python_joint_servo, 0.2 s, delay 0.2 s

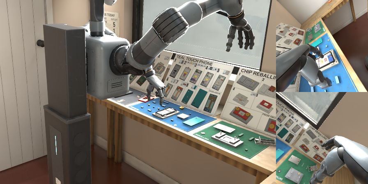R joints 51 132 -31 118 121 -62 18, 467 -421 437, 1 0 -100, 100 0 1, 96, tips 17 -13 122, 29 106 123, 6 107 125, -18 107 121. L joints 88 63 -107 127 76 -23 5, 449 22 73, 1 1 -100, -18 98 1, 48, tips 16 -3 124, 28 -90 125, 6 -44 74, -13 -41 67. Torso joints 643. Base. Camera -720 -1128 667, 63 70 -32, 75 -66 3
right.servo_j([0.891, 2.311, -0.545, 2.051, 2.108, -1.075, 0.313])
right.gripper.move(0.096)
right.move_thumb(0.017, -0.013, 0.122)
right.move_index(0.029, 0.106, 0.123)
right.move_middle(0.006, 0.107, 0.125)
right.move_ring(-0.018, 0.107, 0.121)
left.servo_j([1.535, 1.101, -1.866, 2.210, 1.332, -0.395, 0.085])
left.gripper.move(0.048)
left.move_thumb(0.016, -0.003, 0.124)
left.move_index(0.028, -0.090, 0.125)
left.move_middle(0.006, -0.044, 0.074)
left.move_ring(-0.013, -0.041, 0.067)
torso.move(0.643)
base.move(0.000, 0.000, 0.000)

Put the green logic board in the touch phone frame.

right.servo_j([0.892, 2.312, -0.543, 2.052, 2.109, -1.077, 0.314])
left.servo_j([1.623, 1.270, -1.845, 2.299, 1.491, -0.448, 0.022])
left.gripper.move(0.029)
left.move_thumb(0.017, -0.015, 0.108)
left.move_index(0.026, -0.076, 0.109)
